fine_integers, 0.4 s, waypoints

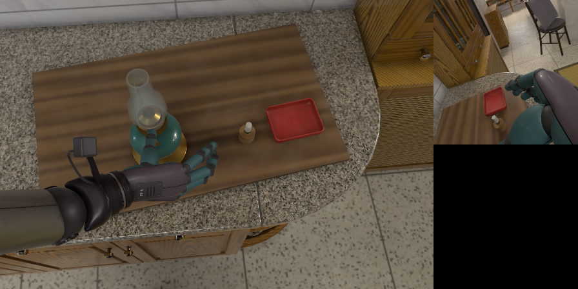R 464 -300 287, 76 -40 -52, -47 -88 0, 96, tips 15 -8 124, 21 102 125, 4 103 125, -12 103 122, -28 100 104. Camera 201 -293 893, 37 -10 -92, -22 -98 2
46364,-30007,28656,24691,-6107,13927,9591,1494,-848,12415,2114,10217,12543,398,10268,12534,-1250,10263,12167,-2789,10036,10448

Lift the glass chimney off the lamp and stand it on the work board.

51155,-23683,26409,27352,-1242,14528,9559,1503,-858,12439,2109,10239,12554,393,10272,12530,-1256,10266,12163,-2812,10206,10445
